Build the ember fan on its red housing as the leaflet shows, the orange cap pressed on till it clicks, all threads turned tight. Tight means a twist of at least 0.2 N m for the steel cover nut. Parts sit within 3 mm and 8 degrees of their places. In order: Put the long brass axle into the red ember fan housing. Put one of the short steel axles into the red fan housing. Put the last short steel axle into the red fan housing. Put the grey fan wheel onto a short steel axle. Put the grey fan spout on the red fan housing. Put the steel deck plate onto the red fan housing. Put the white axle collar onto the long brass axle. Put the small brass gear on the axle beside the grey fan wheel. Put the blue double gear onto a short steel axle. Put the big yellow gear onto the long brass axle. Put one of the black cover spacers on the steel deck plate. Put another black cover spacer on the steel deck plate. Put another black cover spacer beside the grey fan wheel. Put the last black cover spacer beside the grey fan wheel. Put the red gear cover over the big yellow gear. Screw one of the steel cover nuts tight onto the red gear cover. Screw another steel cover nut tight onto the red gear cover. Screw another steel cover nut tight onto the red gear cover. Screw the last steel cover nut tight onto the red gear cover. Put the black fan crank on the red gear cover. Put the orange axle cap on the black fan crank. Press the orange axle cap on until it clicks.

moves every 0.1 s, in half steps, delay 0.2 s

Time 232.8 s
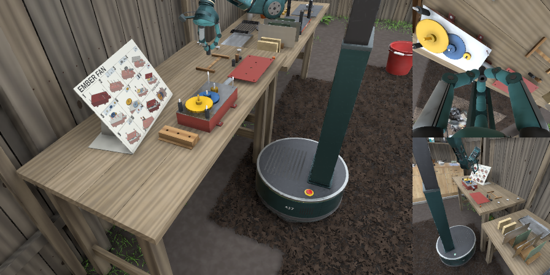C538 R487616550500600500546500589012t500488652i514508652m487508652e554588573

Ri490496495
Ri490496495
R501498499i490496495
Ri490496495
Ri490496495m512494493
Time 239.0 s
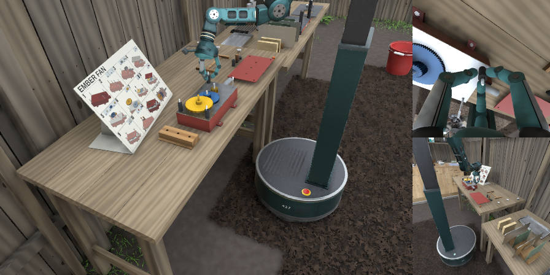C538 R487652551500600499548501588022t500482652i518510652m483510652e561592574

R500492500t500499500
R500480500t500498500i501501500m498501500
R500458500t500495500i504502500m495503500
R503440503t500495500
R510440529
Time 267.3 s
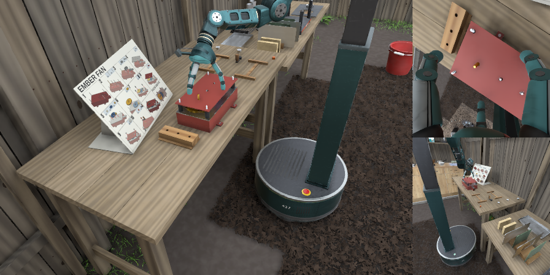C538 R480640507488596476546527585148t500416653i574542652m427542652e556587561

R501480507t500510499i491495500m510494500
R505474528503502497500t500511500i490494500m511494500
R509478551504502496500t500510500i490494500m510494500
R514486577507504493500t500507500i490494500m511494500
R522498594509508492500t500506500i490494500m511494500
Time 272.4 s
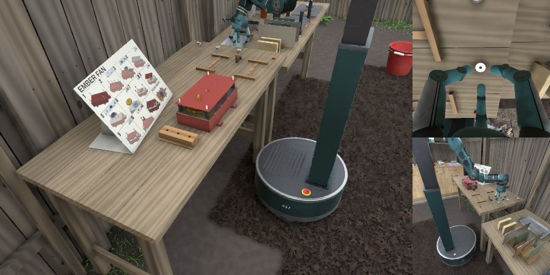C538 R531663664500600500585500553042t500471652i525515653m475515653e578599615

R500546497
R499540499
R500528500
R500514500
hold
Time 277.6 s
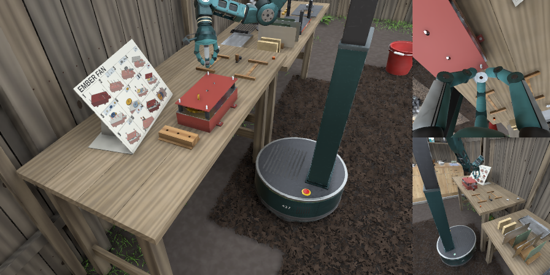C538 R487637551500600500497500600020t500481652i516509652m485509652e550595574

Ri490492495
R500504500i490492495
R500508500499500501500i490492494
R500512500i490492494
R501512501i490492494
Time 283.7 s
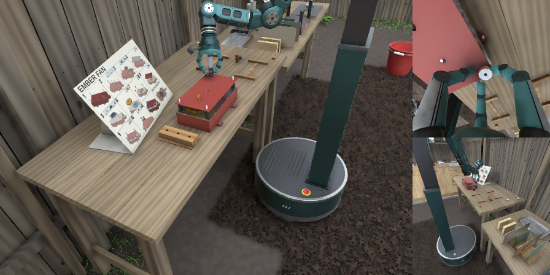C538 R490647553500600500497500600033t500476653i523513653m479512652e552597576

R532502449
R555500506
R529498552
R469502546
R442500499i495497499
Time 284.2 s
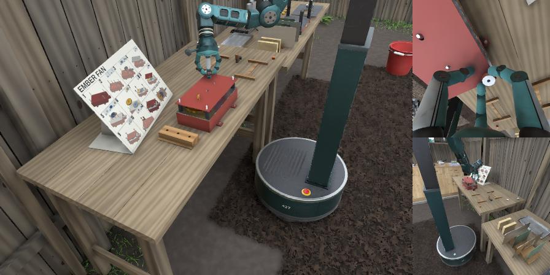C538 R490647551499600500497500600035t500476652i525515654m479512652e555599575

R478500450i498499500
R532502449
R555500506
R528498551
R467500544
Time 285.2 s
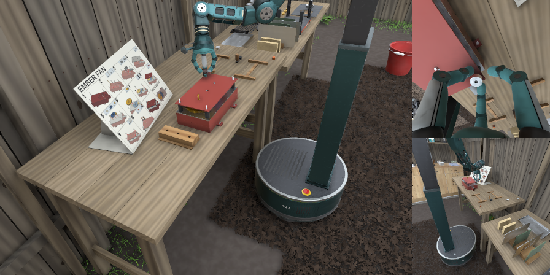C538 R485647549501600500497500600035t500476653i520511652m474515654e551596573

R467502544
R441500498
R478500450
R532502449
R556500505
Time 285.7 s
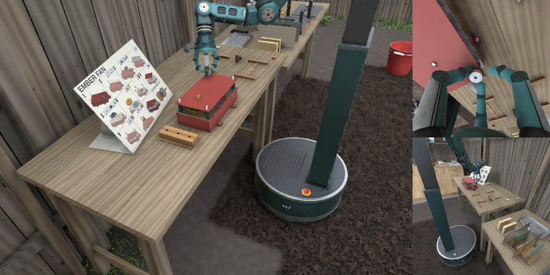C538 R484647552500600500497500600033t500475653i521512652m478513653e549594574

R551498551
R534500548
Ri494496498
Ri498499500
hold
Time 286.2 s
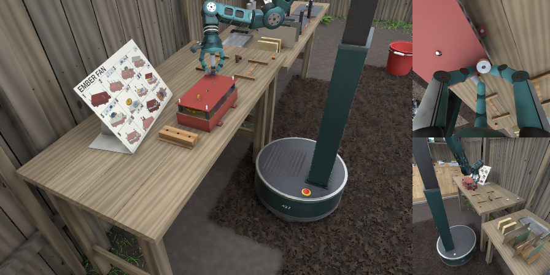C538 R493647555499600500497500600031t500476652i521512652m480512652e558600576

hold
hold
R503500500
R501500501
hold
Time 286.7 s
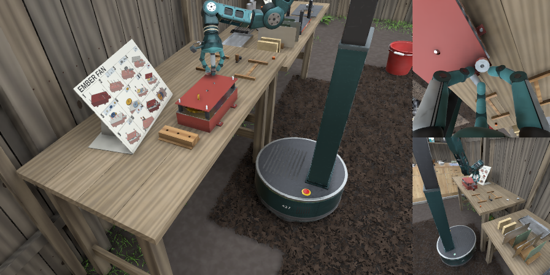C538 R493647554500600500497500600031t500476652i520512653m480512652e557600576

hold
hold
R453500497
R418498491
R453498459
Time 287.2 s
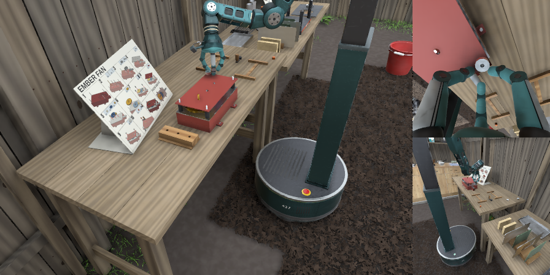C538 R492648554500600500497500600031t500476652i520512653m480512652e554598576

R515500440
R553502481
R548498543m507496498
R492500551m502499500
R443502518i495497498
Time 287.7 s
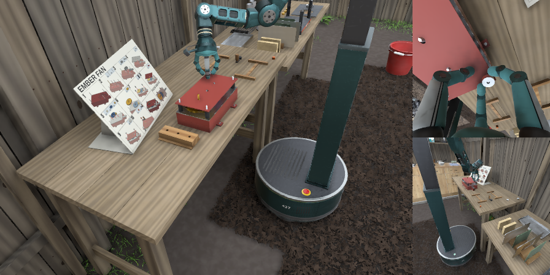C538 R489647549499600500497500600034t500476652i524514654m479512652e555598575

R459500467
R515502440
R553502478
R550498539m507496498
R491500552m502499499
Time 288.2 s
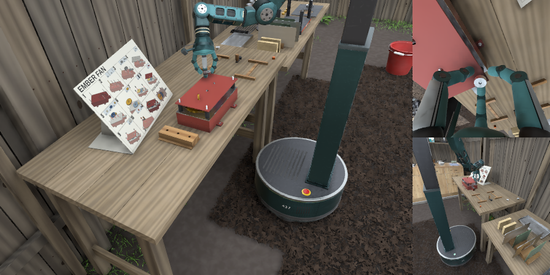C538 R487647547500600500497500600034t500476652i520512652m476514654e553597573

R443502521
R459500467
R515502437
R555502477
R550498539m507496498
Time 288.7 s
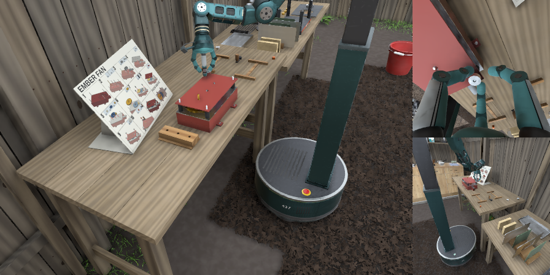C538 R484647550501600500497500600036t500476653i521512652m474515654e550595573

R491500552m503498499
R443502521m501500500
R460498469
R516502438
R553502475
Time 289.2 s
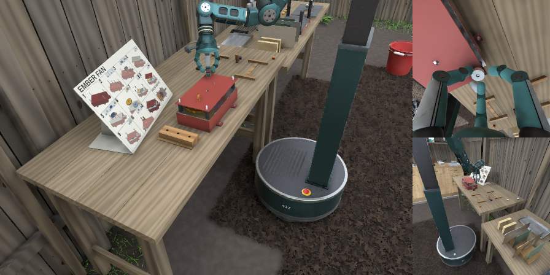C538 R483647553500600500497500600032t500475653i521512652m479512652e548594574

R548498537m507496498
R491500552m502499499
R444502522
R460498469
R516502438
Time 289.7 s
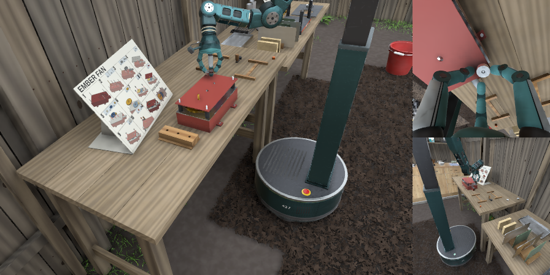C538 R487647553500600500497500600033t500474653i522512653m480512652e549595575

R555502477
R550498539m507496498
R492500551m503498500
R443502521m501500500
R460498469
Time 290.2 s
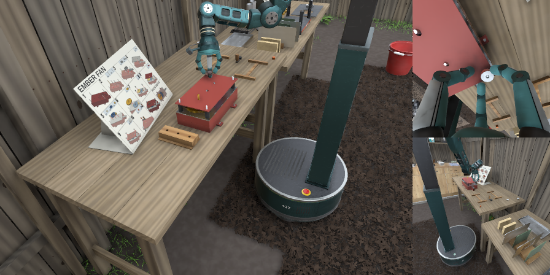C538 R490647552500600500497500600034t500476652i524514654m479512652e554598575

R516502438
R552502476
R548498537m507496498
R492500551m502499499
R444502525
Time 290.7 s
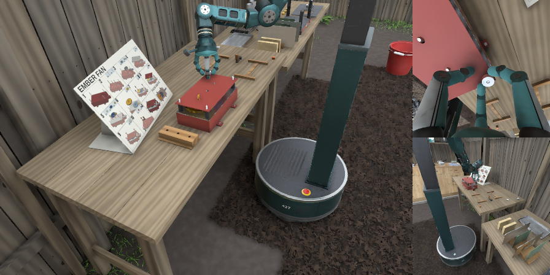C538 R489647549499600500497500600034t500476652i524514653m478513653e555598575

R459498494500488500500
R511502479500476500500
R529502478500470500500
R517498489500470500500
R507498499500472500500
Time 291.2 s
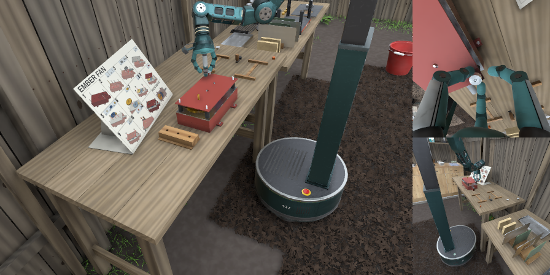C538 R486648551500600500486501599031t500476652i520512652m479512652e549595574

R500500503500472500500
R497502503500470500500
R497500500500472500500
R500498497501482499500
hold
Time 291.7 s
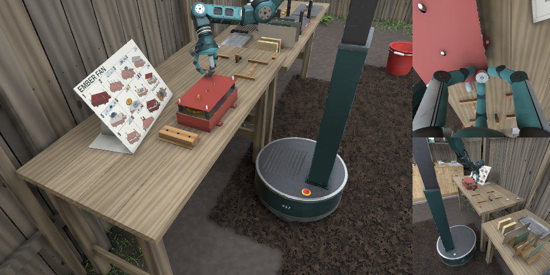C538 R487647551500600499460500591031t500476652i520512652m479512652e545592573

R501500501500500500500
hold
Rt500503500i498499500m502499500
Rt500505500i496498500m503498500
Rt500505500i496498500m503498500
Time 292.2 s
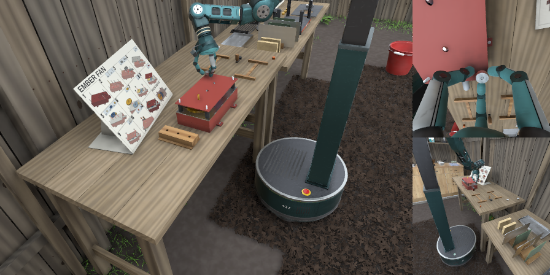C538 R487647551500600500455500589031t500476652i520512652m479512652e545591573

R501498499t500505500i496498500m501499500
Rt500505500i496498500m499500500
Rt500505500i500500499
Rt500505497i492496496m508495497
Rt500514492i480488488m520488490
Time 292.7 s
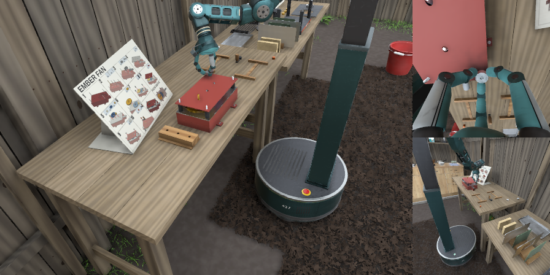C538 R487647551500600500455500589023t500484653i517510653m480512653e545591573

Rt500523486i469482479m530483480
Rt500518489i474485483m524486485
Rt500516491i476487485m522488487
Rt500517491i475486484m523487486
Rt500516491i476486485m522488487
Rm522488487
Rm522488487
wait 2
R500498503
hold
R498498504
Rt500519489i474485482m525487484
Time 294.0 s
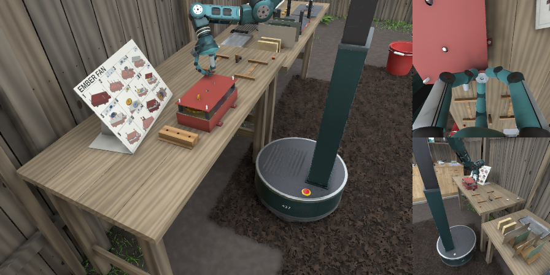C538 R487647551500600500455500589019t500485652i516509652m483510652e545591573

Rt500521487i471483479m528485481
Rt500524486i469482477m530484479
R500498503500514500500m530484479
R500498503500540500500m530484479
R500496503500560500500i469481476m530484479
R500496503500568500500m530484480
R500498503500568500500m529485480
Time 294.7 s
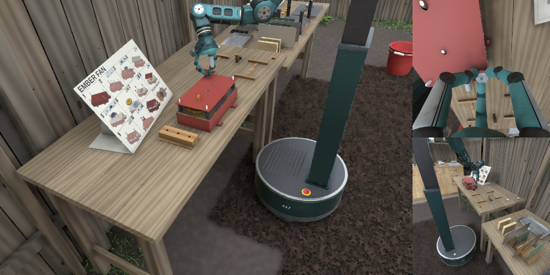C538 R487647551500600500472500596018t500485651i516509652m483510651e549594574

R500498503500568500500i469481476m529485480
R500498503500568500500i469481476m529485480
R501498504500568500500i469481476m529485480
R501496504500568500500t501523486i469481476m529485480
R503498503501570501500t501523486i469481476m529485480
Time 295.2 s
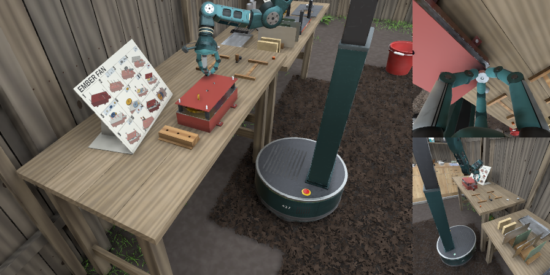C538 R487647551501600500532500595018t500485651i516509652m484509651e558600574

R503498503501556501500t501523486i469481476m529485480
R503496503499528501500t501523486i469481477m529486481
Rt501523486i469481477m528486481
Rt501523486i469480477m528486481
Rt501523486i469480477m528486481
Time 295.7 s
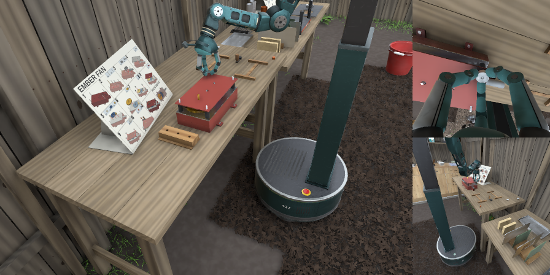C538 R487647551500600499568500574018t500485651i516509652m484509651e563603573

R503498503500516500500t501523486i469480476m528486481
R503498503500538500500t501523486i469480476m528486481
R503496503500554500500t501523486i469480476m528486481
R503498503500558500500t501523486i469480476m528487481
R503498503500546500500t501523486i469480476m528487481
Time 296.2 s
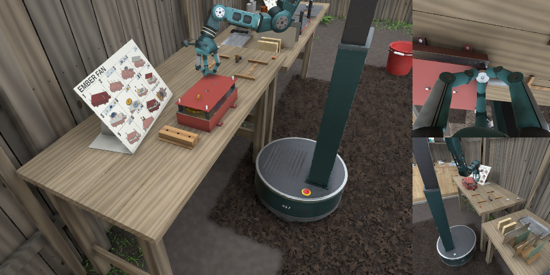C538 R486647551500600500582500557018t500485651i516509652m485509651e565603572

R504496502500526500500t501523486i469479476m528487481
Rt501523486i469479476m528487481
Rt501523486i469479475m529486481
Rt501523486i470480475m530486480
R503498500500500500500t501523486i470480475m530485480
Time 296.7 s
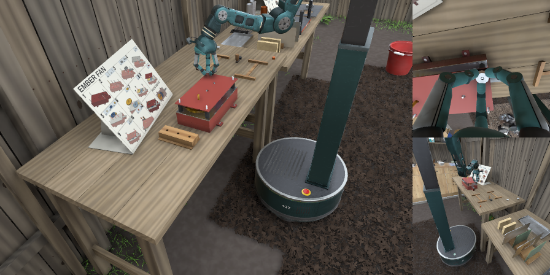C538 R486647552500600500592500539017t500486651i514508652m483510652e566604571

Rt501523486i470480475m530485480
Rt501522487i470480476m530485480
Rt501522487i470480476m530485480
Rt501514492i481487487m520491489
Rt500502499i496498499m504498499
Rt500499500i501500500m499500500
Rt500499500i501501500
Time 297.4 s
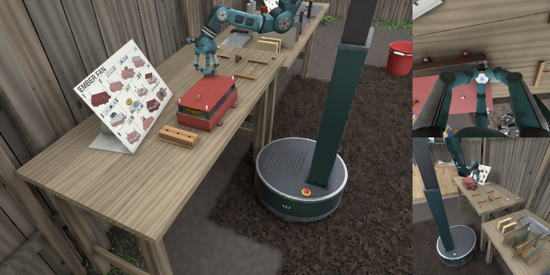C538 R486647552500600500592501539019t500485651i515508652m482510652e566604572

Rt500499499i501501499m499501499
R501500499t500499499i501501499m498501499
Rt500498499i502501499m497502500
Rt500498500m499501501
R501500499500494500500m501500500
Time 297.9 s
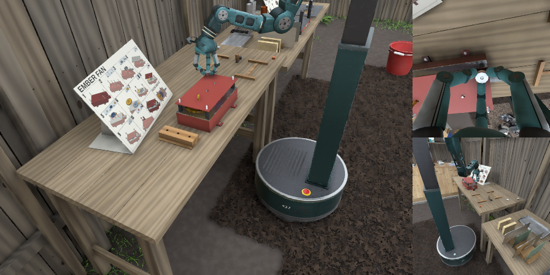C538 R486647551500600500592500539025t500481651i518510652m479512651e566604571

R501500499500482500500t500497500i502501500m502499500
R503500500500472500500t500497501i501501501m501499500
R503498500500468500500
R500500500500466500500
R500500500500466500500t500499500i501500500
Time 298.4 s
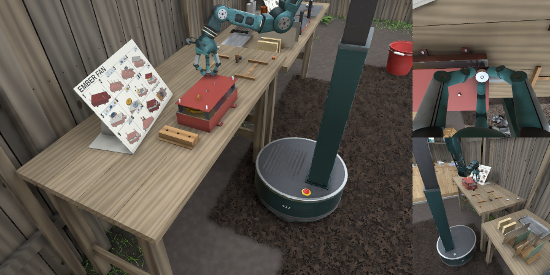C538 R487647551500600500584500554029t500478652i520511652m480511652e565604572

R500500500500466500500t500499500m499500500
R500500500500468500500
R500500500500468500500
R500498500499466499500
R499498501499466499500
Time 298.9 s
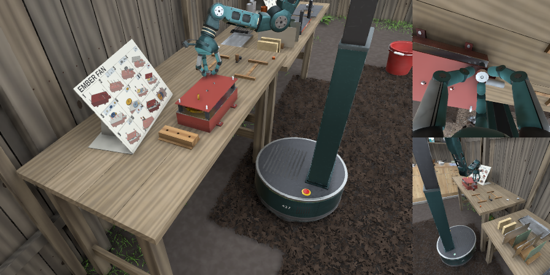C538 R487647551499600500563500577031t500477652i520512652m480512652e563602573

R500500503500466500500
R500500500500466500500
R500500500500466500500
R500500500500472500500
hold
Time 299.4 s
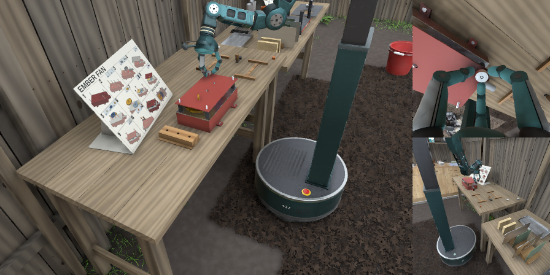C538 R487647551500600500536500593031t500476652i520512652m479512652e558600574

R500500500500496500500
hold
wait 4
R500502500
hold
hold
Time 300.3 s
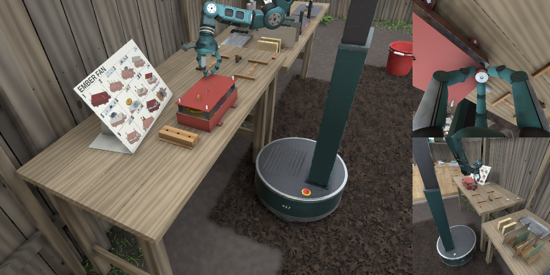C538 R487647551500600500530500596031t500476652i520512652m479512652e557600574

hold
Rt500504500i497498500m503498500
Ri496498500
Rt500504500
Rt500504500i496498500m503498500
Rt500504500i496498500m503498500
Rt500499500i499500500m499500500
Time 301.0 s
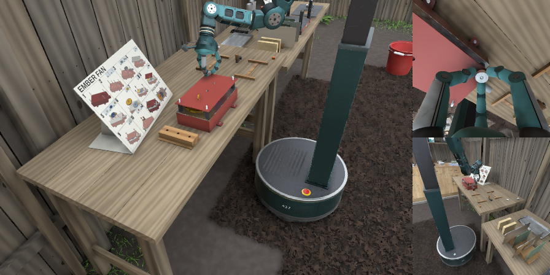C538 R487647551500600500530500596023t500481652i517510653m482510652e557600574

Rt500507496i489494494m510494495
Rt500517490i477487485m522487486
Rt500526485i469482476m531482477
Rt500524486m529483478
Rt500523487i470483478m529483479
Rt500519490i475485483m525486484
Rt500515492i478488486m521488487
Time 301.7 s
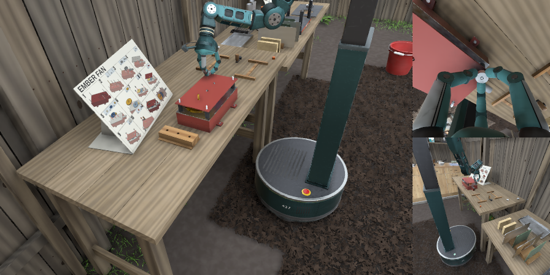C538 R487648551500600500530500595019t500483651i515509651m484509651e557600574

hold
R501498501t500516492
R501498501500510500500
R501498501500532500500
R503498500500552500500
R503498500500562500500t500518490i476486484m524486484
R504498499500554500500t500521488i473485481m527484481
R503498497500530500500t500523487i471483479m531482478
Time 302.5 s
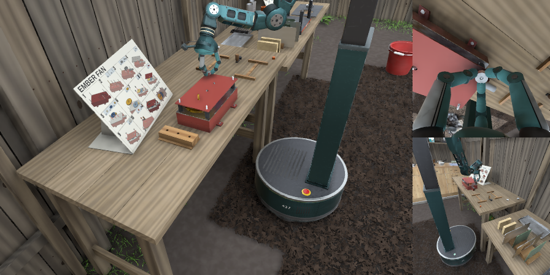C538 R487647551500600500553500585019t500484651i515509651m484509651e562602574

R503498497
hold
hold
R503498497499526499500
R503498497499550499500
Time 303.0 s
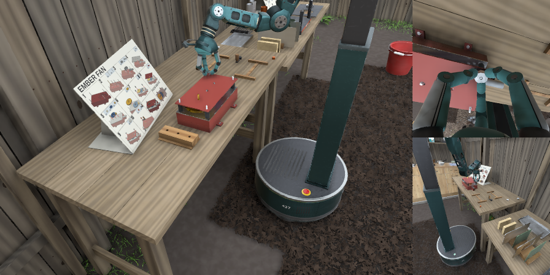C538 R486647552500600500568500574018t500484651i515508651m484509651e563603573

R503498497500558500500
R499498496501556501500m529483479
R497500497500536500500
R499500501500514500500t500524486i469482477m526484480
R500500503500504500500
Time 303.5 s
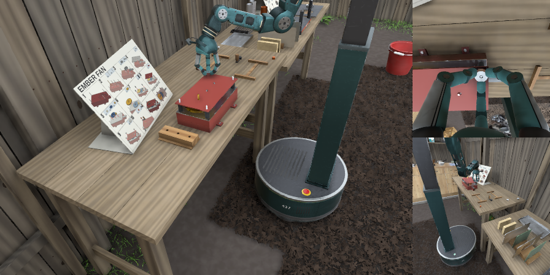C538 R487647551500600500591500541018t500484651i517510652m486508651e566604571

hold
Rt500517490i475486484m520488486
Rt500506497i491495496m507496496
Rt500499500i500500501m499500500
Rt500499500i501500500
Rt500499500i501501500m499500500
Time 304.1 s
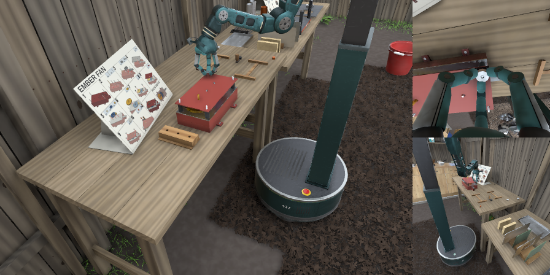C538 R487647551500600500592500539020t500483652i518510653m485509651e566604571

Rt500498499i502501499m499501499
Rt500495500i504502500m497502500
Rt500494500i503502500m495503501
Rm495503501
Rt500498501m497502501
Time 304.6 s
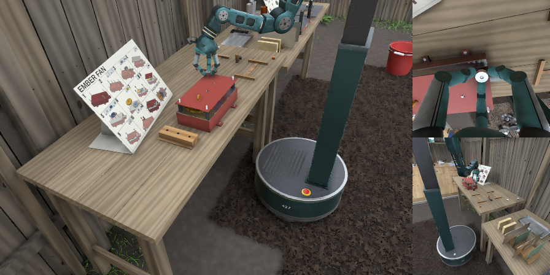C538 R487647551500600500592500539030t500477652i521512653m481511651e566604571

R501498499t500497501i503501500m496502501
R501490499t500496501i503502500m496502501
R500476500
R501456501500498500500t500498500m498501500
R503438503
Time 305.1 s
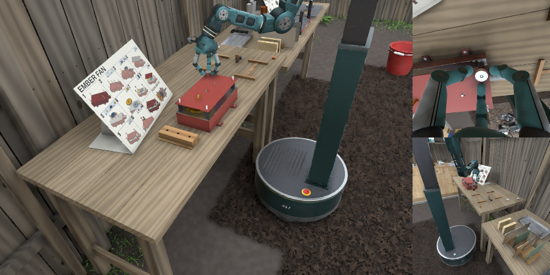C538 R487645551500600500592500539040t500472653i524514653m476514653e566604571

R515424508498496504500
R531420510500496508500
R536428510499498514500
R532440505499500517500
R521462502499500514500
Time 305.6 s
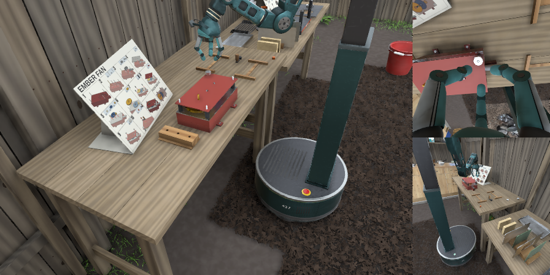C538 R492626553493600499591507541041t500471653i525514653m475515653e567604572

R508480500498500510500
R503494500
R500498500
hold
hold
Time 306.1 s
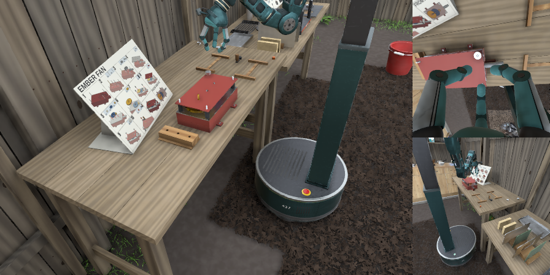C538 R495621553485599498590514541041t500471653i525514653m475515653e571606572

B500500503
B498500513
B496500528
R500500497 B494500544
B493500557
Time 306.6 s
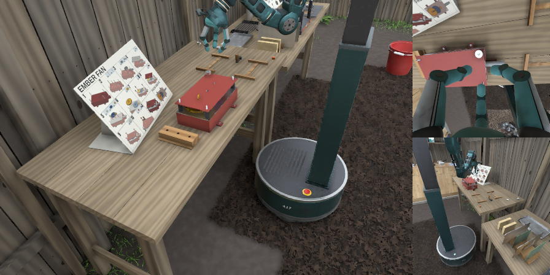C538 R496621549486599497589514544041t500471653i525514653m475515653e571606570

B491499566
B491499572
R502500499 B490499575
B490499574
B490499571
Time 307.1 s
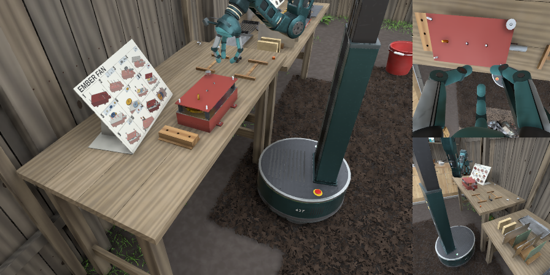C538 R508621518486599494576514564041t500471653i525514653m475515653e576606558

B492499564
B493500554
B494500542
R497500503 B496500529
B499500514
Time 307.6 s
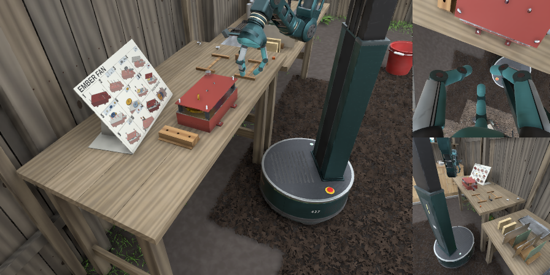C538 R526621494488599491560514579041t500471653i525514653m475515653e584606548

R497500503 B505500509
B517500520
B531501538
R493504497 B543502553
R491504495 B550503562
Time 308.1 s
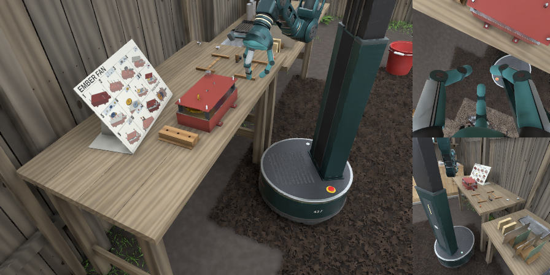C538 R527620487488599490553515583041t500471653i525514653m475515653e579606544

B553503566
R500500496 B552503565
B546502558
B536502546
B524501530
